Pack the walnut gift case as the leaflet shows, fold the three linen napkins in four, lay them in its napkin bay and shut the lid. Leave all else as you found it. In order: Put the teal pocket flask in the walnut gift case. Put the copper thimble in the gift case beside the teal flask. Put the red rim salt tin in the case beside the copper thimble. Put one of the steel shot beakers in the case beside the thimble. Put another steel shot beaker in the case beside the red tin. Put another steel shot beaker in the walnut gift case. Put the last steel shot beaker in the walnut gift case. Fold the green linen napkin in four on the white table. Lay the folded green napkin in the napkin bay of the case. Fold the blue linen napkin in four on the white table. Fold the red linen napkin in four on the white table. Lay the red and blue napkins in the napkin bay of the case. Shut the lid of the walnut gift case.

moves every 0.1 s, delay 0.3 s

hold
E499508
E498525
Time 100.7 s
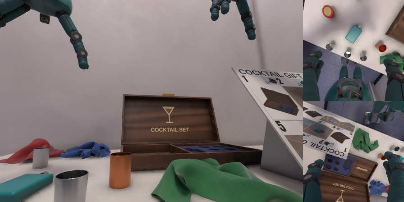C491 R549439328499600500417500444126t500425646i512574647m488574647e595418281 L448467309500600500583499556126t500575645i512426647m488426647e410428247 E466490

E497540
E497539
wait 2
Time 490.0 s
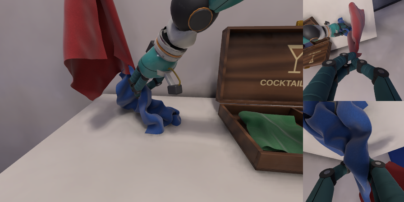C522 R494533345461574555418500442000t500497646i512503647m488504647e568449277 L468446328525589539415500553000t500504644i512498648m488503644e399420262 E506522

hold
hold
hold
hold
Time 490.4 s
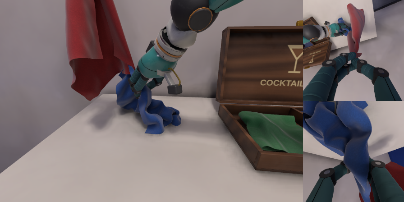C522 R494533345461574555418500442000t500497646i512503647m488504647e568449277 L468446328525589539415500553000t500504644i512498648m488503644e399420262 E506522

hold
hold
hold
hold
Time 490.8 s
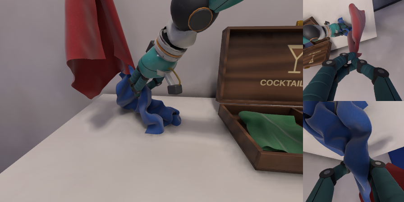C522 R494533345461574555418500442000t500497646i512503647m488504647e568449277 L468446328525589539415500553000t500504644i512498648m488503644e399420262 E506522

hold
hold
hold
hold
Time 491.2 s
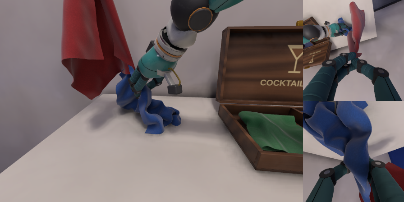C522 R494533345461574555418500442000t500497646i512503647m488504647e568449277 L468446328525589539415500553000t500504644i512498648m488503644e399420262 E506522

hold
hold
hold
hold
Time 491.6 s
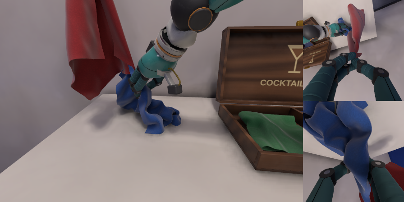C522 R494533345461574555418500442000t500497646i512503647m488504647e568449277 L468446328525589539415500553000t500504644i512498648m488503644e399420262 E506522

hold
hold
hold
hold
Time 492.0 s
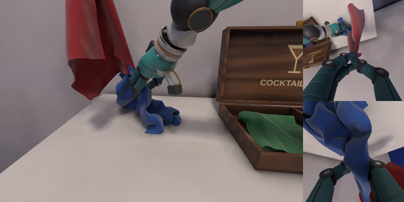C522 R494533345461574555418500442000t500497646i512503647m488504647e568449277 L468446328525589539415500553000t500504644i512498648m488503644e399420262 E506522

hold
L498495499
L498494499
L498492499
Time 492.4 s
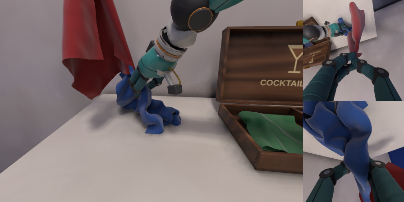C522 R494533345461574555418500442000t500497646i512503647m488504647e568449277 L468446328525589539415500553000t500504644i512498648m488503644e399420262 E506522

L498491498
L497491498
L497491498
hold
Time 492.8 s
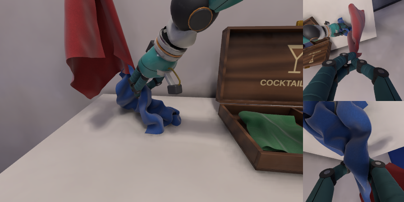C522 R494533345461574555418500442000t500497646i512502647m488504647e568449277 L468445328525589539415500553000t500503644i512498648m488503644e399420262 E506522

hold
hold
hold
hold
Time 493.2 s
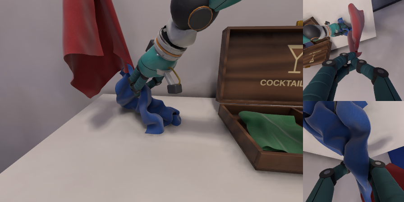C522 R494532345461574555418500442000t500497645i512502647m488504647e568449277 L467443328525589539415500553000t500502644i512497648m488502644e399420262 E506522

hold
hold
L499493499
L499491499
L499490499
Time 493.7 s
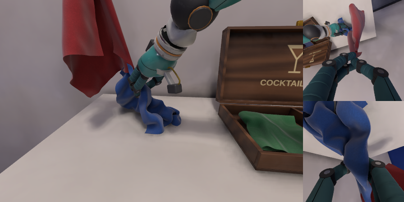C522 R494532345461574555418500442000t500497645i512502647m488504647e568449277 L468443328525589539415500553000t500502644i512497648m488502644e399420262 E506522

R498497500500499501500 L500502501t500483489i500514491
R496493500501499501500
L500502501500500500500i500512493
Lt500506503i500490503m500494502
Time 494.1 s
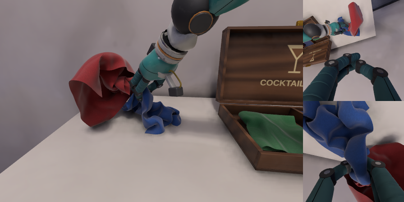C522 R494533345461574555418500442000t500497645i512502647m488504647e568450277 L467442328525588540415500553000t500500643i512506644m488502644e399420261 E506522

R500499500
Lt500505502
Lt500500499i500497501m500501500
Lt500501500i500497501
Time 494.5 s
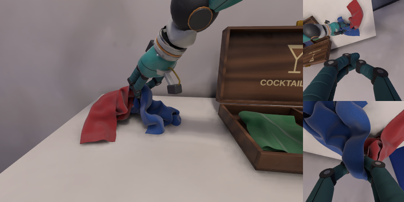C522 R494532345461574555419500442000t500497645i512502647m488504647e568449277 L467442328525588540415500553000t500502644i512503645m488498646e399420261 E506522

Lt500503501i500495501m500499500
Lt500505502i500493502m500498501
Lt500505501
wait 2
R501498499 L498503499m500498501
R501495499499500499500 L496506498501501500500t500511502i500486503m500491501
R501491498 L491511496501503499500t500522503i500477504m500483502
R500487497499500499500 L487516494502504498500t500526503i500472504m500478502
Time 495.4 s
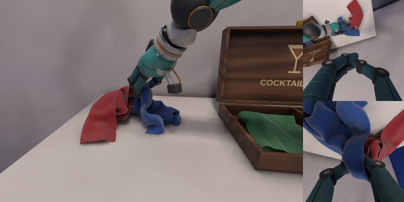C522 R494532345461574555419500442000t500497645i512502647m488504647e568449276 L467442328525588540415500553000t500502642i512502644m488498646e399420261 E506522

R502484497498500498500 L484520493502504498500t500525502i500474503m500479501
R502482496497500498500 L484521493503505498500t500513500i500485501m500487500
R502482496497500498500 L483522493503505498500t500505500i500493500
R502482496497500498500 L483523492502505498500m500498500
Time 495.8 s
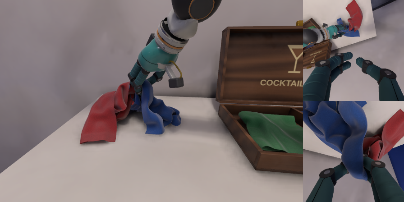C522 R494528344462575554419500442000t500497645i512502647m488504647e567443275 L463448326528587541417500556025t500523645i512481647m488481647e391424258 E506522

R502481496498500498500 L483522492502505498500t500499501
R502481496498500498500 L484522492502505498500i500501500m500501500
R501479496497500498500 L485523491502505498500t500498501
R502479496496501498500 L487524491502505498500t500499500
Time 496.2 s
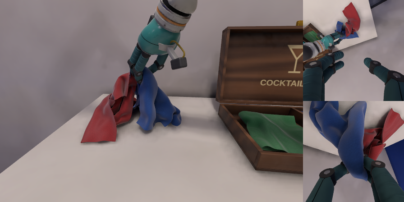C522 R495520342464578551419500442000t500497645i512502647m488504647e568437272 L456458323534584542422500562043t500531645i512471647m488472647e380431252 E506522

R502478495497500498500 L489525491502505498500t500499500
R501477494497500497500 L490526490502505498500
R501477494496500497500e500489494 L491526490502505498500t500499500i500501499
R500477494496500498500 L492526490502504498500
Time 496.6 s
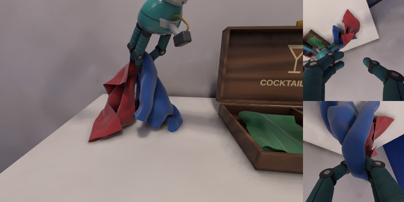C522 R496511340467582547418500442000t500497645i512502647m488504647e570434270 L450468320539582543426500568040t500529645i512472647m488472647e373438245 E506522

R501476494497500498500 L493526490502504497500
R501476494497500497500 L493526489502504497500
R501476494496500497500 L493525489502505498500
R500477494496500497500 L493525490502505498500
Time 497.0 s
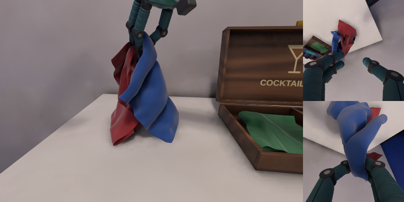C522 R496501337469585543419500442000t500497645i512502647m488504647e571430268 L446479316545579543431500572039t500528645i512473646m488472647e367443237 E506522

R501479494496501497500 L495525491502504498500
R501480494496501497500e494490495 L496525492501504498500
R500480494497500497500 L497524493501504498500
R500483494497500497500 L498523494501504498500
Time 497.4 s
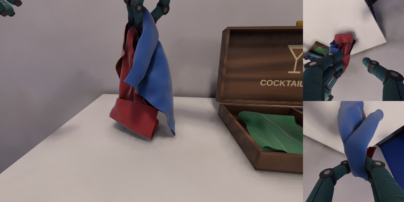C522 R497491334473588538419500442000t500497645i512502647m488504647e570427266 L444490311550576542436500577039t500528645i512473646m488472647e364446231 E506522

R500484493496500498500 L499521495502504498500
R500486494496500498500 L500521496501503498500
R500486494497500497500 L501520496501503498500
R500487494497500497500 L501519496501503499500
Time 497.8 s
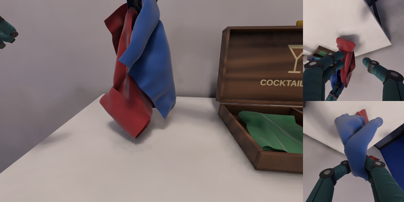C522 R497483331476591534418500442000t500497645i512502647m488504647e568423264 L443500309555573540441500581039t500528645i512473646m488472647e363448228 E506522

R500490495 L500514497501502499500
R500494497498500499500 L500509498500502499500
L500504499
hold
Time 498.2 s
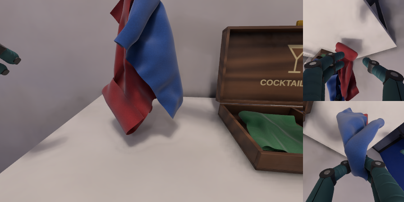C522 R497477328479593529419500442000t500497645i512502647m488504647e566421263 L443508307558571539444500583039t500528645i512473646m488472647e362449228 E506522

hold
hold
hold
hold
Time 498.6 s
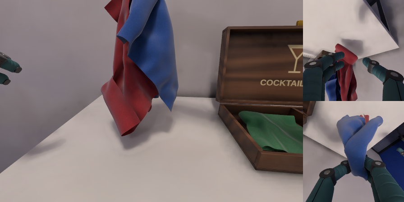C522 R497476328480594528419500442000t500497645i512502647m488504647e566421263 L443510307559571538446500584039t500528645i512473646m488472647e362449228 E506522

hold
hold
hold
hold
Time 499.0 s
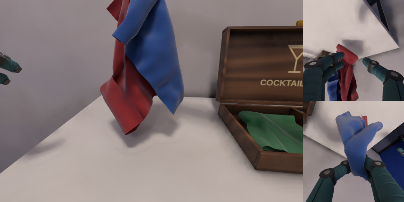C522 R497476328480594528419500442000t500497645i512502647m488504647e566421264 L443510307559571538446500584039t500528645i512473646m488472647e362449228 E506522

hold
hold
hold
hold
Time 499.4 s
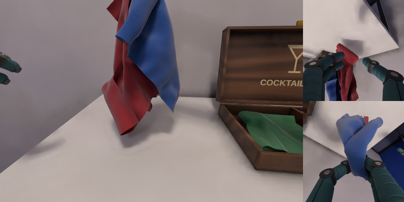C522 R497476328480594528419500442000t500497645i512502647m488504647e566421264 L443510307559571538446500584039t500528645i512473646m488472647e362449228 E506522

hold
hold
hold
hold
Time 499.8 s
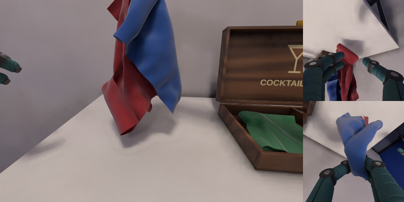C522 R497476328480594528419500442000t500497645i512502647m488504647e566421264 L443510307559571538446500584039t500528645i512473646m488472647e362449228 E506522

hold
hold
hold
hold
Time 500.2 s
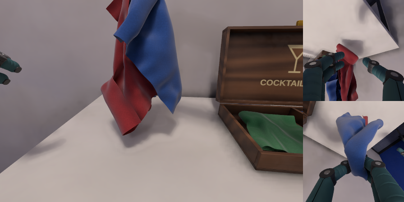C522 R497476328480594528419500442000t500497645i512502647m488504647e566421264 L443510307559571538446500584039t500528645i512473646m488472647e362449228 E506522

hold
hold
hold
hold
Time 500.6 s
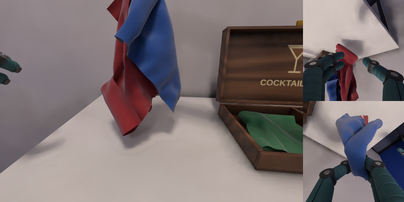C522 R497476328480594528419500442000t500497645i512502647m488504647e566421264 L443510307559571538446500584039t500528645i512473646m488472647e362449228 E506522

hold
hold
hold
hold
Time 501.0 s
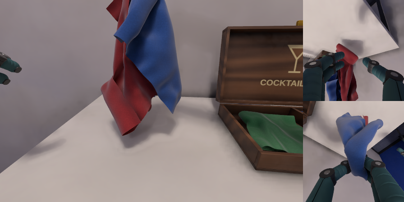C522 R497476328480594528419500442000t500497645i512502647m488504647e566421264 L443510307559571538446500584039t500528645i512473646m488472647e362449228 E506522

hold
hold
hold
hold
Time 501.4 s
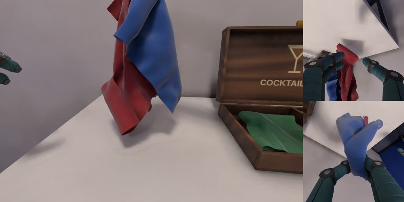C522 R497476328480594528419500442000t500497645i512502647m488504647e566421264 L443510307559571538446500584039t500528645i512473646m488472647e362449228 E506522

hold
R500499500500502500500
R500499500499503501500
R499498500499504501500
R499498500498506501500e494496498
R498497500498507501500
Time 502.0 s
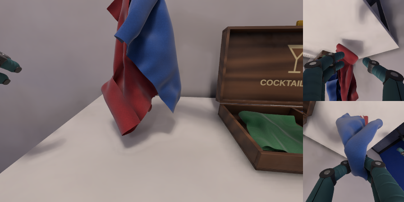C522 R497476328480594529418500443000t500497645i512502647m488504647e565421263 L443510307559571538446500584039t500528645i512473646m488472647e362449228 E506522

R498497500498507501500
R499499500498507501500
R499498500498507501500
R499497500498507502500
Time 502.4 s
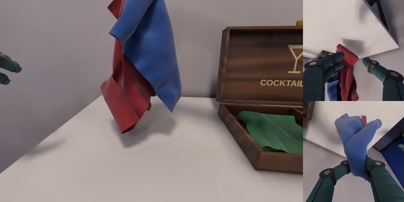C522 R497475328481594528413497451000t500497645i512502647m488504647e563420263 L443510306559571538446500584039t500528645i512473646m488472647e362449228 E506522

R499498499498507502500 L500500500
R499497500498507501500
R498498500498507501500
R498499501498508502500t500523486
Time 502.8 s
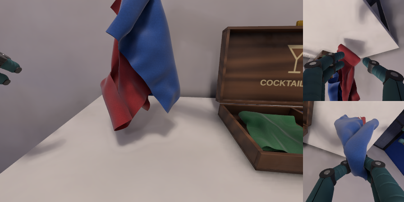C522 R496474328482595527408494460000t500497645i512502647m488503647e562420262 L443510306559571538446500584039t500528645i512473646m488472647e362449228 E506522

R498498500498507502500
R499497500499507502500
R499498499499507502500
R499498499499507502500
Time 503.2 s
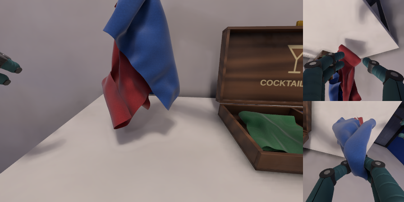C522 R496473328483595526405491471000t500498645i512502647m488504647e561419263 L443510307559571538446500584039t500528645i512473646m488472647e363449229 E506522

R499498499498507501500e495496497
R499498500498508501500
R498498500498508502500
R499497500499507502500
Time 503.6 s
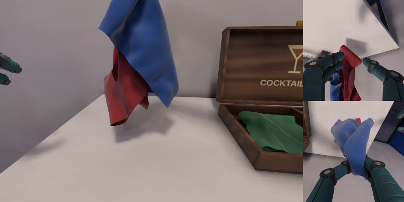C522 R495472328483595526403487481000t500499645i512502647m488505648e559418262 L443510307559571538446500584039t500528645i512473646m488472647e362449228 E506522

R499498499499507502500
R499498500499507502500
R500498500499507502500
R500498501499508502500
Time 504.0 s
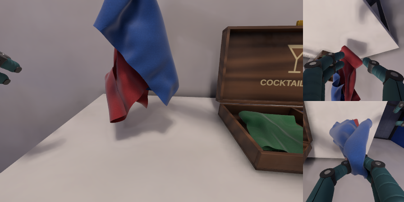C522 R494471327483595526402485492000t500498645i512502648m488505648e558417261 L443510307559571538446500584039t500528645i512473646m488472647e362449228 E506522

R499497500499508502500
R498497499499507502500
R498498499499507503500
R499498500499507503500
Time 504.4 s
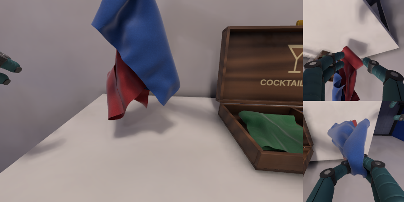C522 R494470328483595526402481503000t500498645i512502648m488503647e558417261 L443510307559571538446500584039t500528645i512473646m488472647e362449228 E506522

R499498500500507502500
R499497500500507502500e497495496
R499497500499507502500
R499497500499508503500
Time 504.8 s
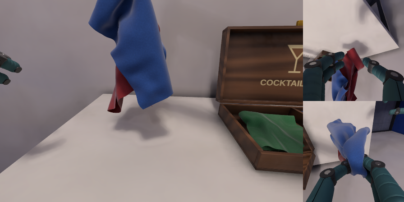C522 R494469328482595527403478514000t500498645i512502648m488503647e558416260 L443510307559571538446500584039t500528645i512473646m488472647e363449228 E506522

R499499500500508503500
R499498500500507502500
R499497500499507502500
R499497500499508502500
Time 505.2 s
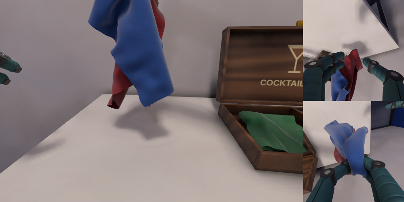C522 R493468328482594528406475525000t500498645i512503648m488503647e557415259 L443510307559571538446500584039t500528645i512473646m488472647e363449228 E506522

R499498500499508502500
R498498499499508502500
R499498500499508502500
R499497500499508502500
